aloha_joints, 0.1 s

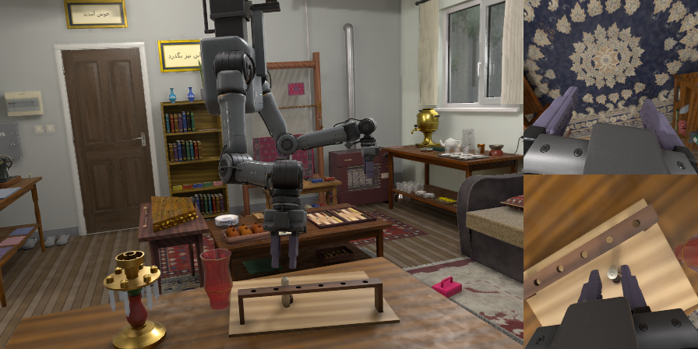R joints -1 16 49 87 40 -82 10, 224 -729 966, -6 -36 -93, -99 16 0, 31. L joints 18 -4 6 87 -22 -106 17, 525 229 995, 0 0 -100, 0 -100 0, 94. Torso joints 613. Base. Camera 319 -1659 1340, -14 98 -17, 99 13 -6
[0.308, -0.073, 0.102, 1.523, -0.382, -1.843, 0.294, 1.00, -0.024, 0.271, 0.864, 1.516, 0.703, -1.428, 0.172, 0.33, 0.613, 0.000, 0.000, 0.000]

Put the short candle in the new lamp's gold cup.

[0.308, -0.073, 0.102, 1.523, -0.382, -1.842, 0.294, 1.00, -0.025, 0.260, 0.863, 1.514, 0.699, -1.405, 0.172, 0.33, 0.613, 0.000, 0.000, 0.000]
